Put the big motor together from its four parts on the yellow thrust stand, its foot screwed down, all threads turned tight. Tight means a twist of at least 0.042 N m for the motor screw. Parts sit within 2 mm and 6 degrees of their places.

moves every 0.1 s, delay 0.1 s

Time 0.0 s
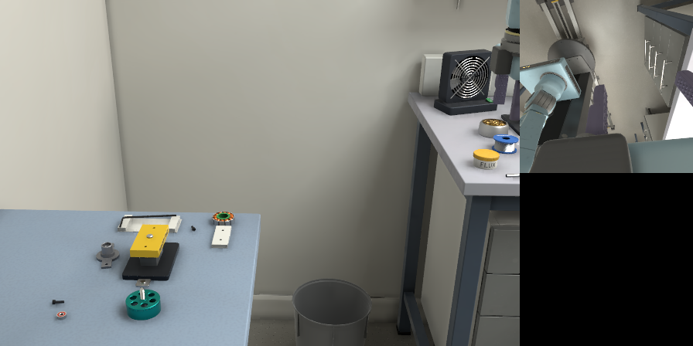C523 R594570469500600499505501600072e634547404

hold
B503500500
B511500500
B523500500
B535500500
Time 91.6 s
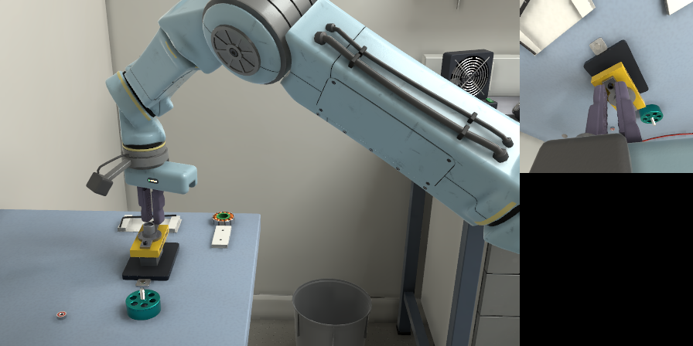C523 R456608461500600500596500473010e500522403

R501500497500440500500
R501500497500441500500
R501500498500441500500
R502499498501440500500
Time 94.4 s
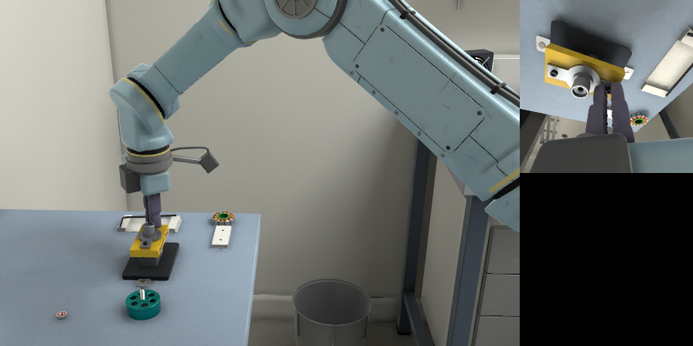C523 R457610460500600500459500591006e515516421

R498500499499558499500
R498500500499559500500
R498500500500559500500
R498500500500559500500
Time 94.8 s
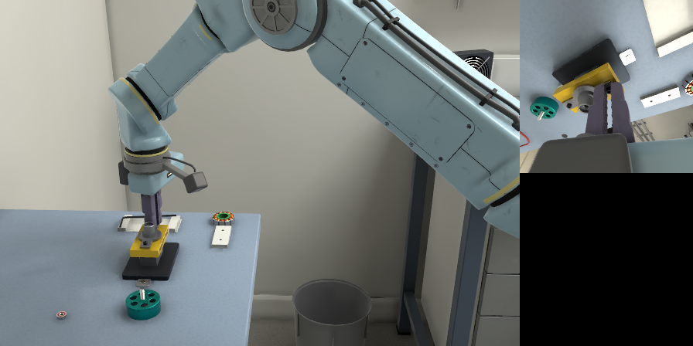C523 R457610460500600500545500589006e510517414

R499500500499559500500
R499500501499559500500
R499500501499560500500
R499500501500560500500
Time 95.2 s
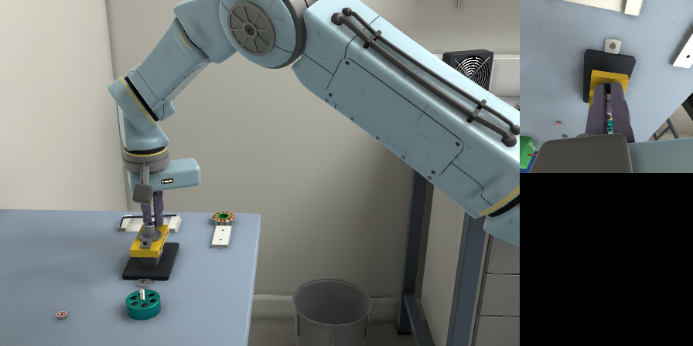C523 R456610461500600500598500521006e504519407

R500500501500559500500
R500500501499559500500
R500500501499560500500
R501500501499559500500
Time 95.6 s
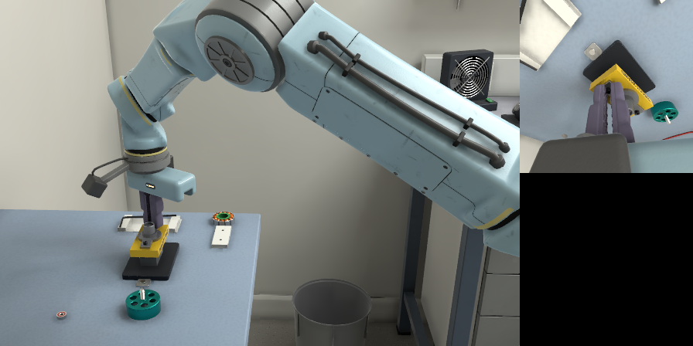C523 R456610461500600500577500436005e498523401

R501500500500559500500
R501500500500560500500
R501500500500560500500e487518485
R502501500500559500500
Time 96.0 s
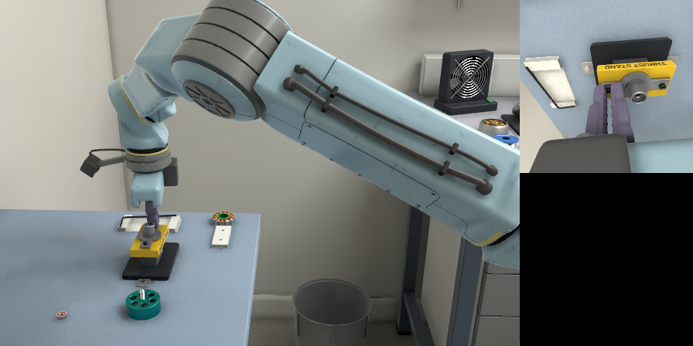C523 R457610461500600500498500400005e493529395

R502501499500559500500
R501501499500559500500
R501500499500543500500
R501500499500520500500
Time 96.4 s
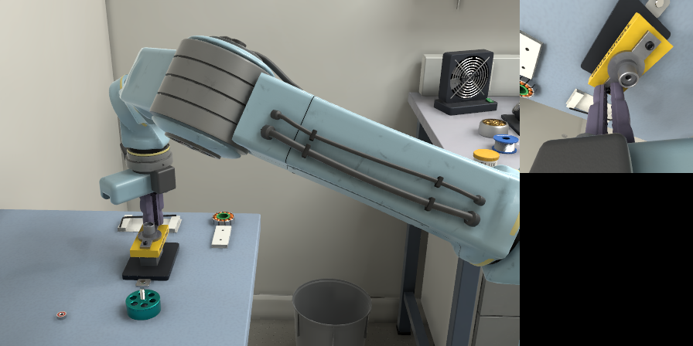C523 R457610461500600500423500437005e488537389

hold
hold
R501497500500499500510
R501494501500495500504
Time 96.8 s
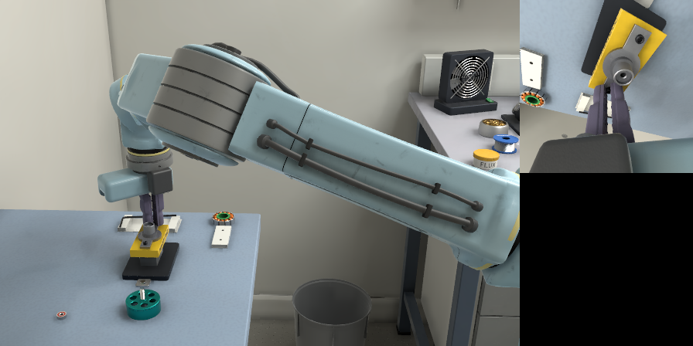C523 R458610461500600500417500445005e487539388

R501493502500474500500
R499498502500452500500
R498500502500442500500
R498500501500441500500
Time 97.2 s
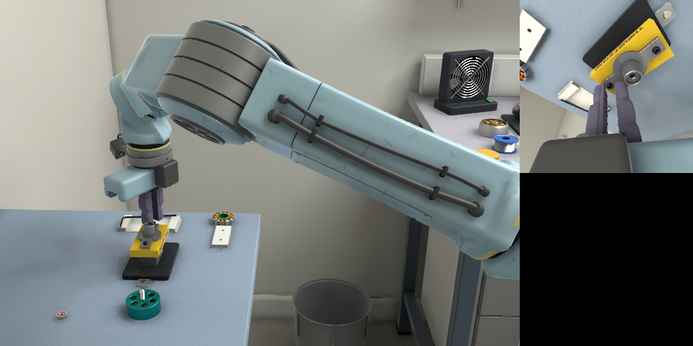C523 R457608462500600500452500412010e490534390

R498499501500441500500
R498499500500440500500e510487512
R497500499500440500500
R497500499500440500500
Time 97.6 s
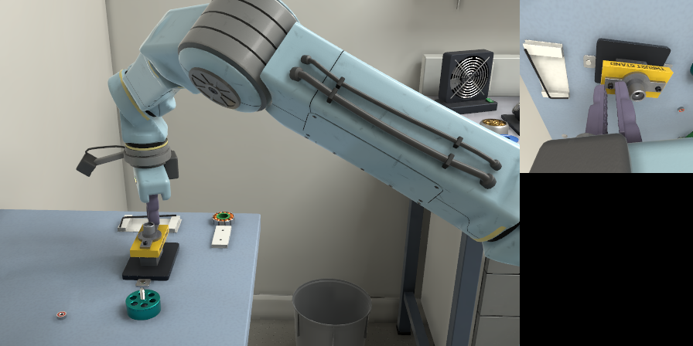C523 R457608462500600500539500408010e495527396

R499499499500441500500
R499499498500441500500
R499500497500441500500
R500500498500441500500
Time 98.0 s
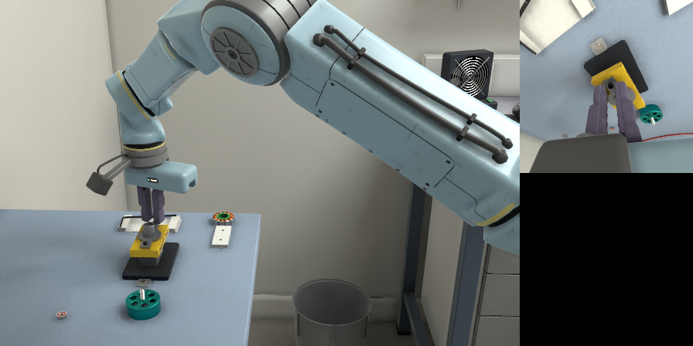C523 R456608461500600500596500473010e500522402

R501500498501441500500
R500500497501441500500
R501500497500441500500
R502500498500440500500
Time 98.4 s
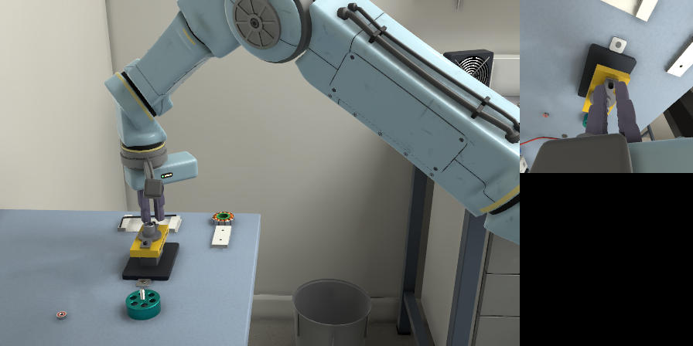C523 R456608460500600500581500559010e505518408

R503500499500441500500
R502500499500440500500
R502500500500441500500
R503500500500442500500
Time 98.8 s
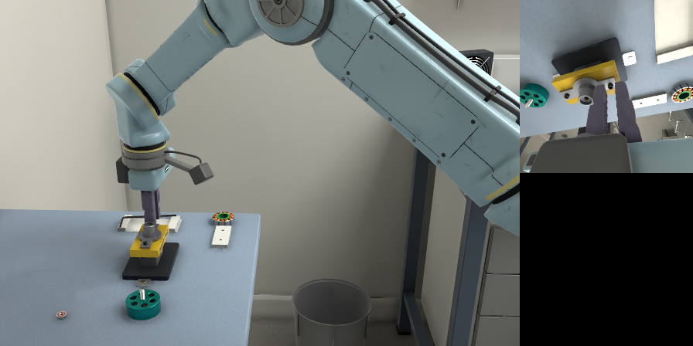C523 R457608459500600500504500600010e511516415

R503500501500442500500
R502500502500443501500
R502500502500444501500
R502500502501444500500
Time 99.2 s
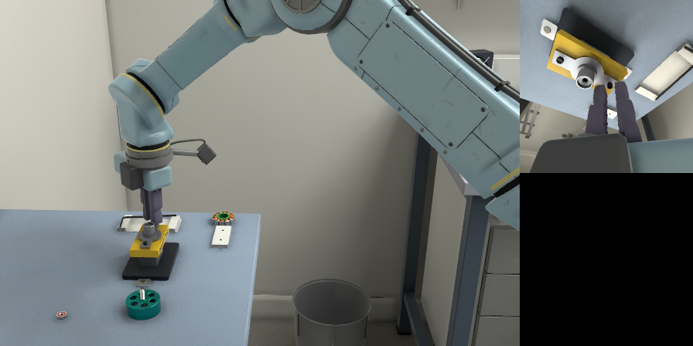C523 R458608460500600499426500568010e517515422

R501503502501443500500
R500506502500443500500
R500506502500460500500
R500503501500483500500
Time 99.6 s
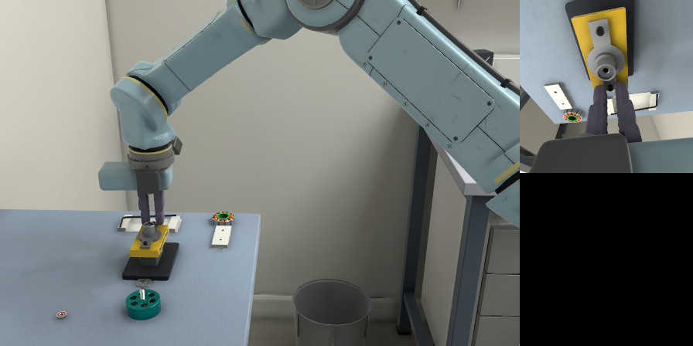C523 R458610461500600500400500491010e521517428

hold
hold
R499500499500501500490
R499500499500504500500
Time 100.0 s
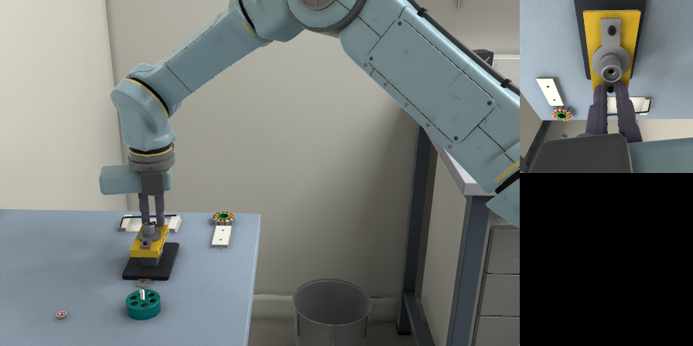C523 R458610461500600500401500484010e522518430

R499500499499523500500
R500500499499544500500
R500500499500553500500
R500500498500556500500
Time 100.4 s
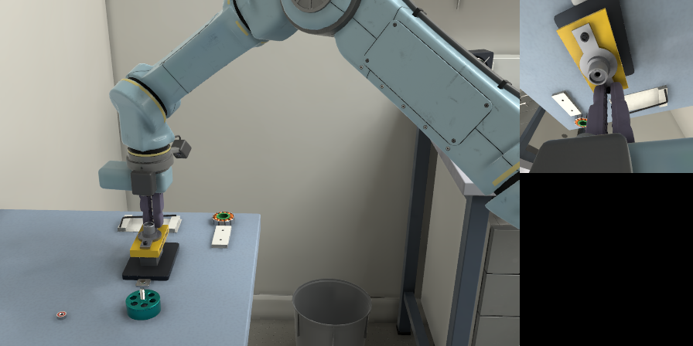C523 R458610460500600499404500528005e520518427

R499500498500557500500
R499500499500557499500
R499500499500557499500
R499500499500559500500
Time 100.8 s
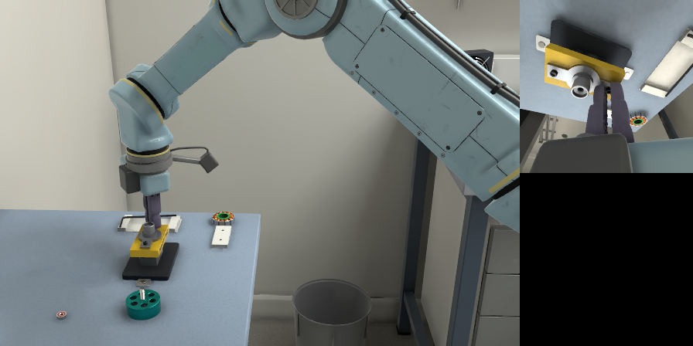C523 R457610460500600500457500591005e515516421

R498500499500560500500
R498500499499560500500
R498500500499559500500
R498500500499559500500
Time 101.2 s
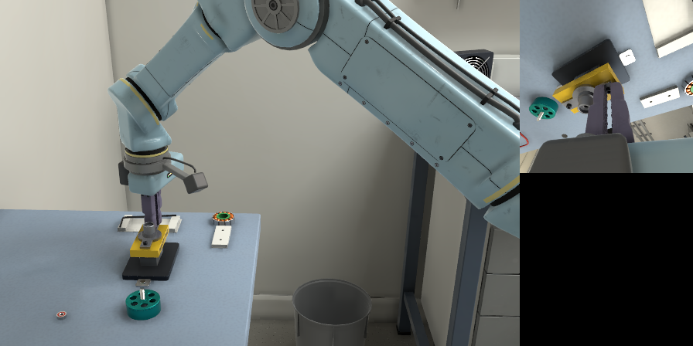C523 R457610460500600500544500590005e510517414

R499500500499560499500e484507482
R499500501499559499500
R499500501500559500500
R499500501500559500500
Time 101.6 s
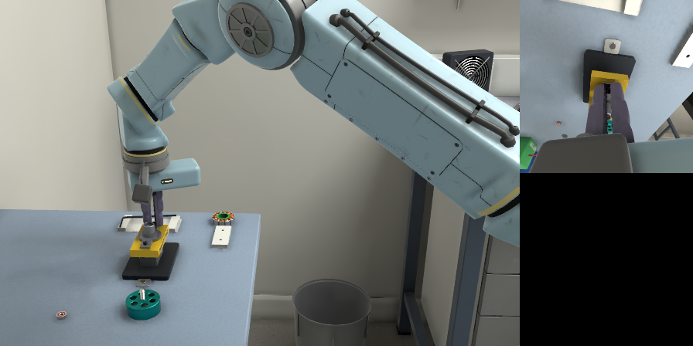C523 R456610461500600500598500520005e504519407

R499500501499559500500
R500500501499559500500
R500500501500559500500
R500500501500560500500
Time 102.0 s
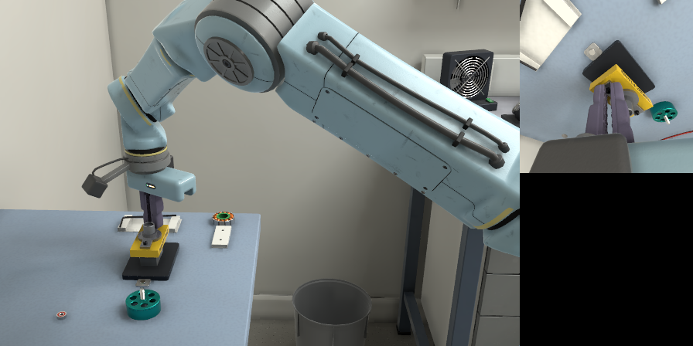C523 R456610461500600500578500437005e498523401

R501500500500560500500
R501500500500559500500
R501500500500560500500
R501500500500560500500
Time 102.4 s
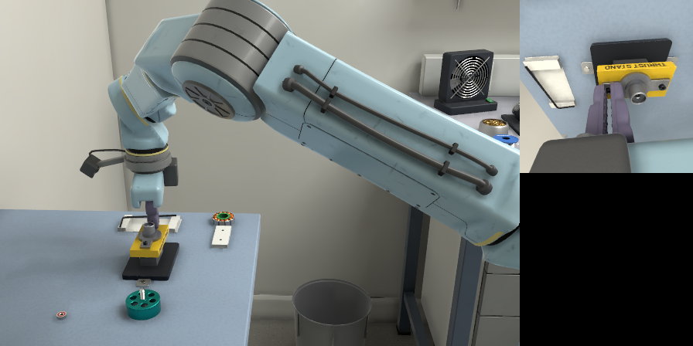C523 R457610461501600500498500400005e493529394

R501500499500560500500
R501500499500558500500e489521486
R501500499500544501500
R500500499500520500500
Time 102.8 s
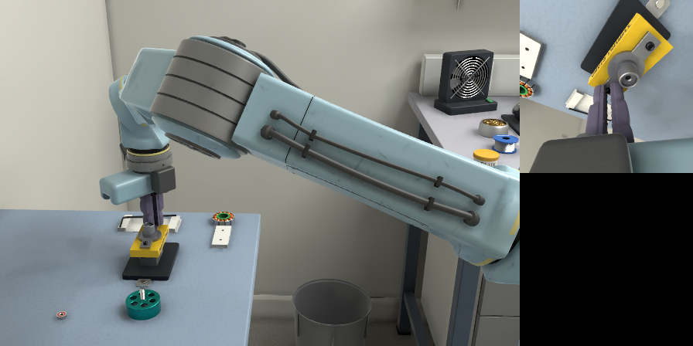C523 R457610461500600499423500437005e488537389

R500500500500505500500
hold
R500500500500499500510
R500498500500499500504
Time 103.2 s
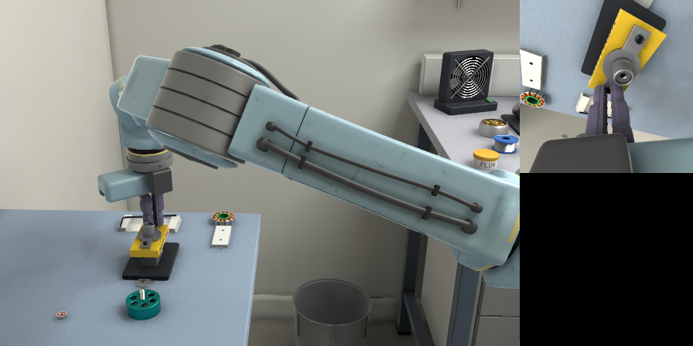C523 R457610461500600500416500445005e487539388

R501494501
R500493502500483500500
R500496502500459500500
R499500502500445500500
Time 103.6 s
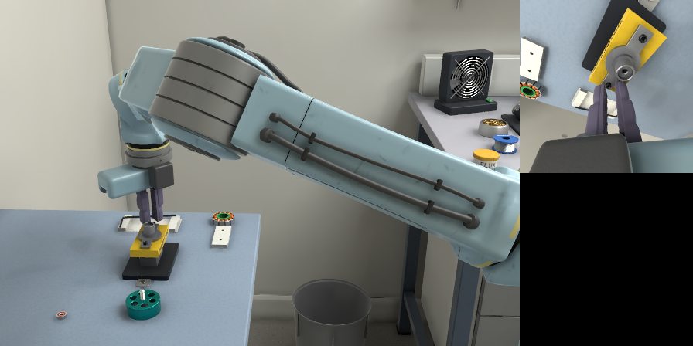C523 R457608462500600500428500431010e488537388

R499500502500441500500
R498500501500441500500
R498499500500440500500
R497499499500440500500
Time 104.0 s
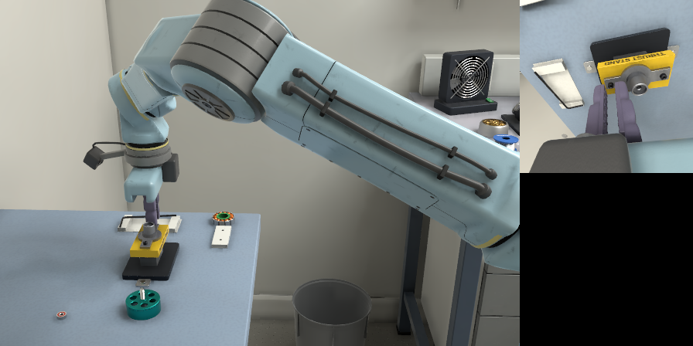C523 R457608462500600500508500400010e493530394

R497500499500440500500
R498500499500441500500
R499500498500440500500
R500500498500441500500
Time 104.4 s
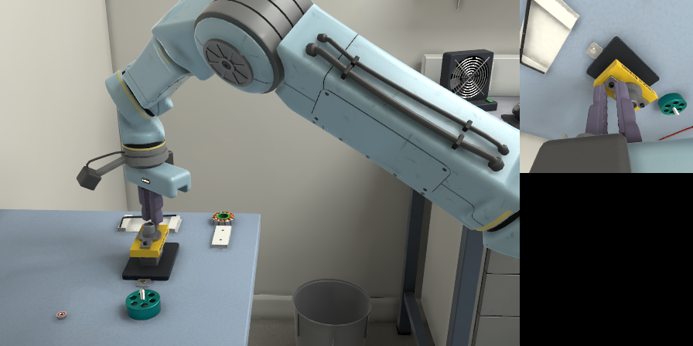C523 R456608461500600500583500445010e498524400

R500500498500441500500
R500500497500441500500
R500499497500441500500
R501500498500440500500
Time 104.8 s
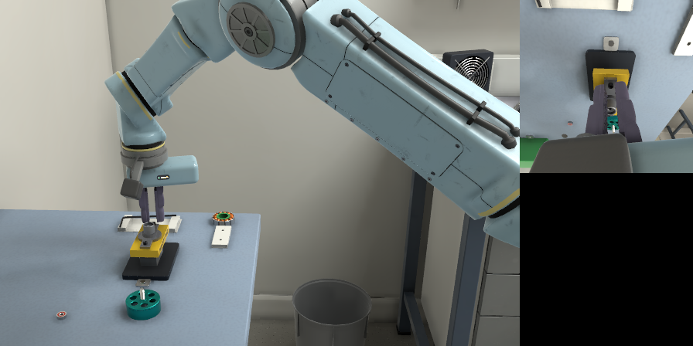C523 R456608460500600500595500531010e504519407

R502500499501441500500
R502500498501440500500
R502500498500441500500
R503500500500442500500
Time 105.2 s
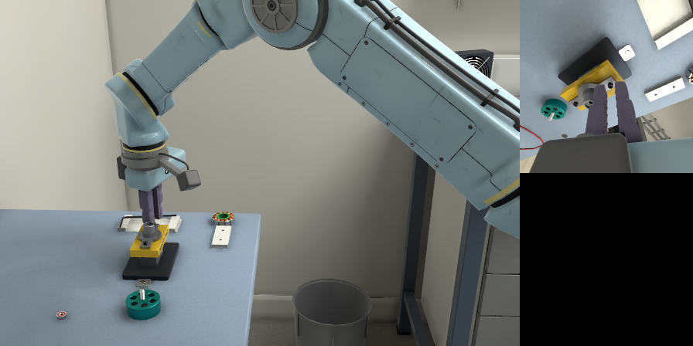C523 R456608459500600500534500594010e510516413

R503500500500442500500
R502500500500441500500
R502500501500442500500
R502500502500444500500
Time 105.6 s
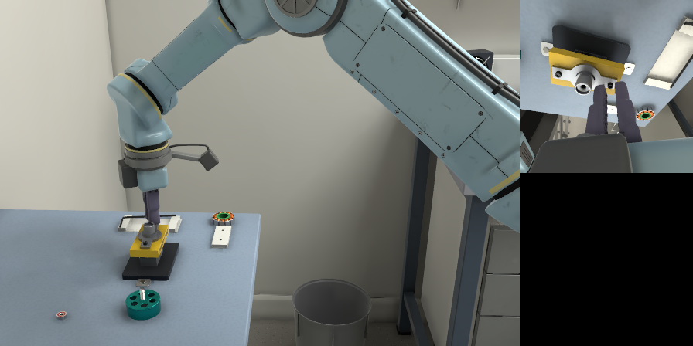C523 R457608460501600500449500586010e515515420

R502500502500444500500
R501502502500443500500
R501505502500443500500
R500506502500452501500
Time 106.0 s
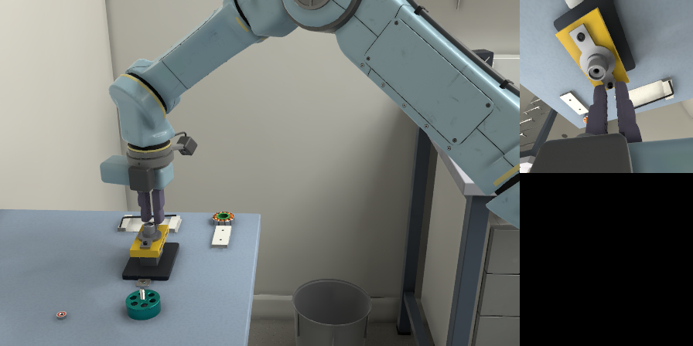C523 R458609460501600500402501518010e520516426

R500504501500474501500
hold
hold
hold
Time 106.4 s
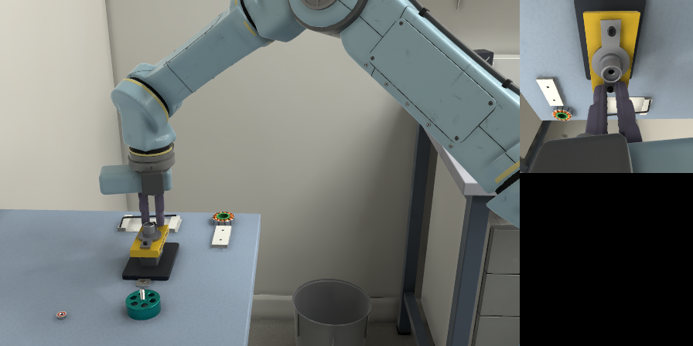C523 R458610461500600500401500484010e522518430

R500500500500500499490
R499500499500504499500
R498500499500523500500
R500500499499543500500
R499500499499553500500
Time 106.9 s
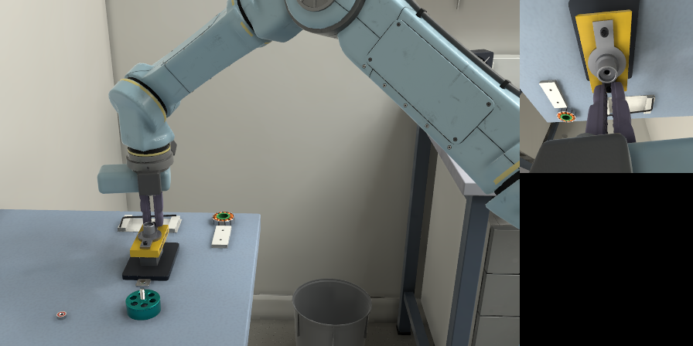C523 R458610461500600500400500499006e521518429

R499500498500556500500
R499500499500557500500e487496482
R499500499500557500500
R499500499500557499500
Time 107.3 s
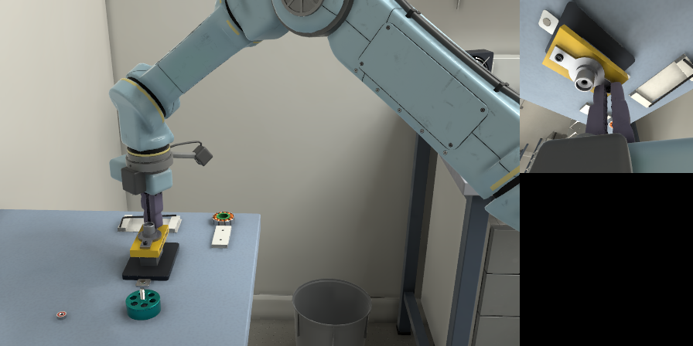C523 R457610460500600499432500573006e516517423

R498500499500559499500
R498500499500559500500
R498500500500559500500
R498500500500559499500
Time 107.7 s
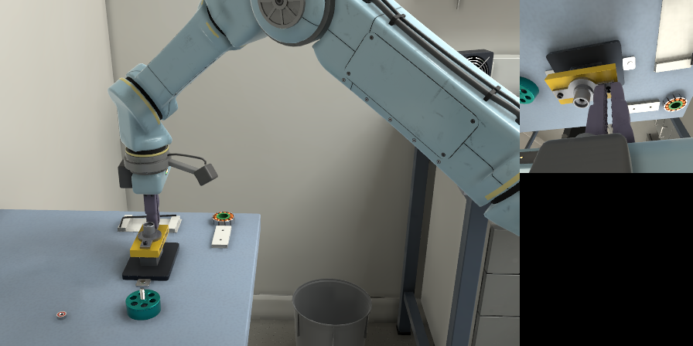C523 R457610460500600500513500599006e511517416

R498500500499560499500
R498500501499559500500
R499500501500559500500
R499500501500559500500
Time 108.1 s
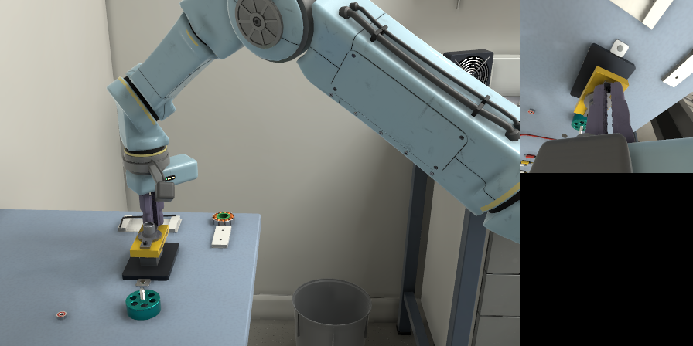C523 R456610460500600500586500552006e505519409

R499500501500559500500
R499500501499559500500
R500500501499560500500
R500500501500560500500
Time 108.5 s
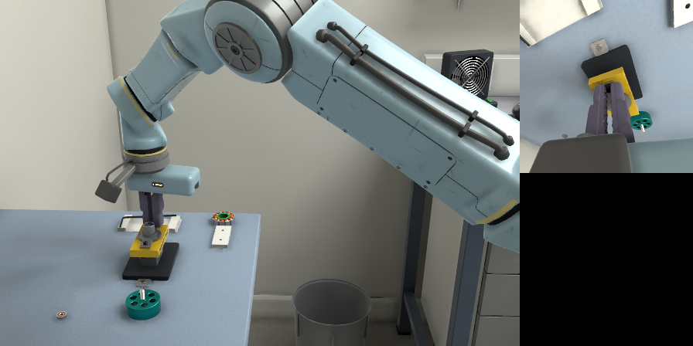C523 R456610461500600500594500466006e500522402

R500500501500559500500
R501500501500559500500
R501500501500559500500
R501500500500559500500
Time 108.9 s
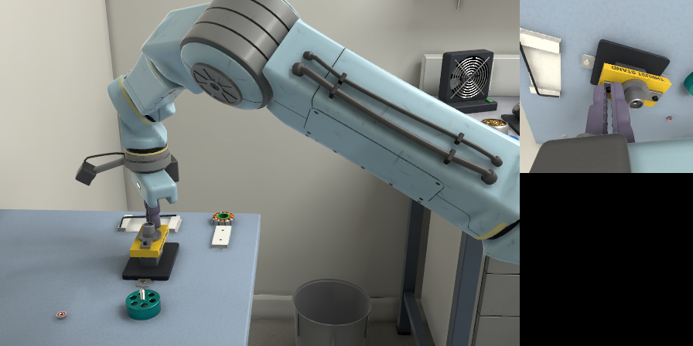C523 R457610461501600500531500405006e494528396

R501500500500559500500e487519485
R501500499500560500500
R501500499500560500500
R500500499500544500500
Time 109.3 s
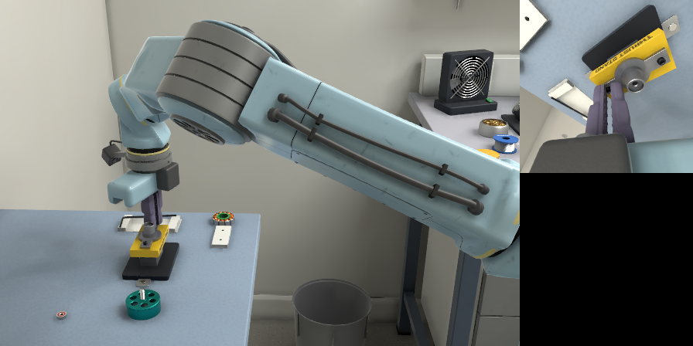C523 R457610461501600499446500416005e489535390

R500500500501520500500
hold
R500500500500500500500
hold
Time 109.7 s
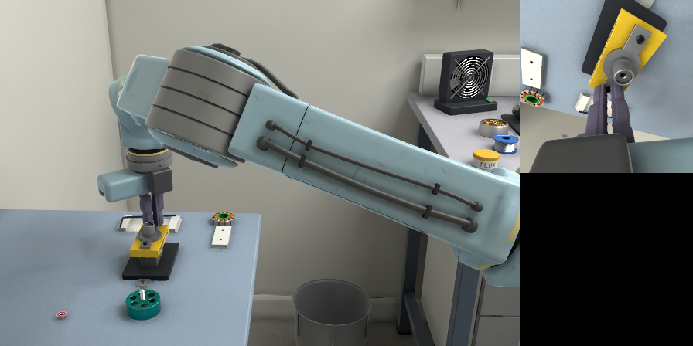C523 R458610461500600500417500444005e487539388

R500500500500500501510
R500498500500499501504
R501494501
R500494501500484500500
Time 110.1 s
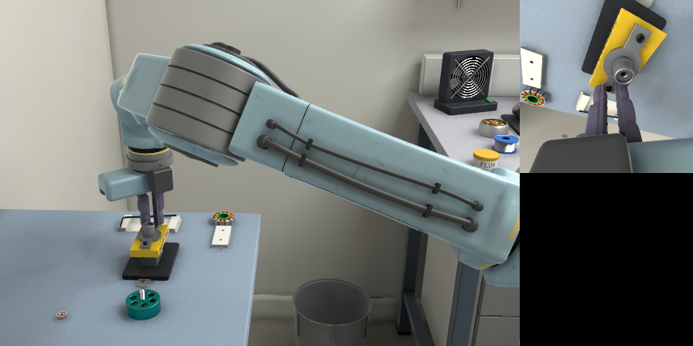C523 R458609461500600500417500444010e487539387

R500497502500460499500
R499500502500445499500
R498500502500441500500
R498499500500440500500
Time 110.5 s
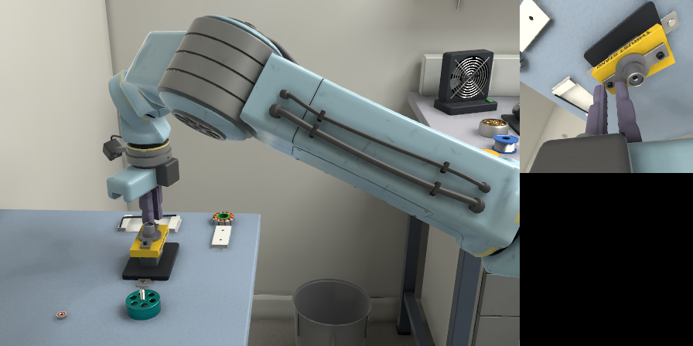C523 R457608462500600500464500407010e490533391

R498499500500440500500
R497500500500440500500
R498500500500440500500
R498500499500441500500
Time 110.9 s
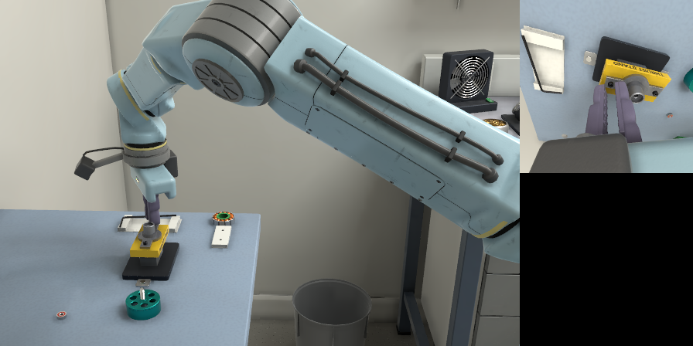C523 R456608462500600500551500414010e496526397

R499500498500441500500
R499500497500441500500
R500499497500441500500
R500500497500441500500
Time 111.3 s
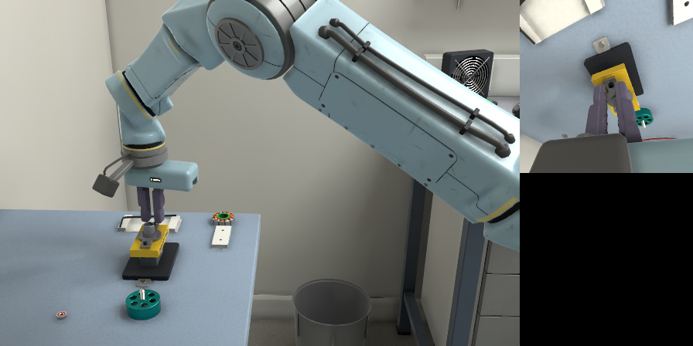C523 R456608461500600500599500486010e501521404

R500500498501440500500
R501500498501441500500
R502500498500441500500
R503500499500440500500
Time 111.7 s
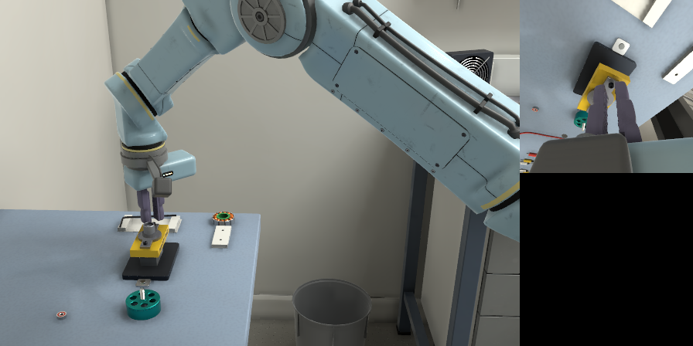C523 R456608460500600500573500569010e507517410

R503500499500440500500
R502500499501441500500
R502500500501440500500
R502500501500442500500
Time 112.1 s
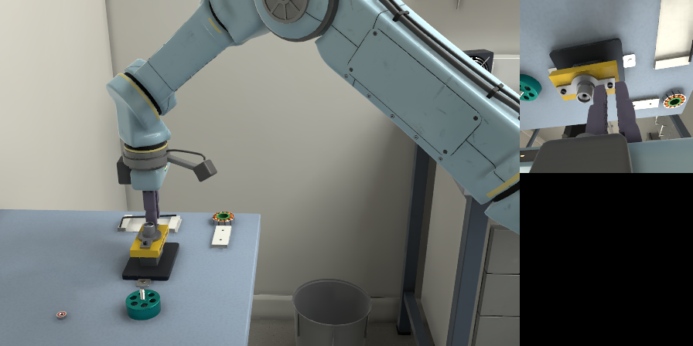C523 R457608459500600500490500600010e512515417

R503500501500443500500
R502500501500443500500
R501500502500444500500
R501502502500444500500
